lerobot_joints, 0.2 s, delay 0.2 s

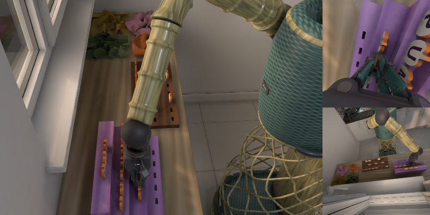R joints 125 -14 40 90 -36 -45 154, 676 235 86, 0 -1 -100, 100 -3 0, 8. Torso joints 664. Camera 669 877 1026, -7 -72 -69, -100 9 1
{"j1.pos": 125.4, "j2.pos": -14.1, "j3.pos": 40.0, "j4.pos": 89.6, "j5.pos": -36.5, "j6.pos": -45.0, "j7.pos": 154.5, "grip.pos": 7, "t1.pos": 664.1}

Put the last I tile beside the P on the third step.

{"j1.pos": 125.8, "j2.pos": -13.9, "j3.pos": 40.1, "j4.pos": 89.7, "j5.pos": -36.2, "j6.pos": -45.3, "j7.pos": 154.3, "grip.pos": 19, "t1.pos": 664.2}
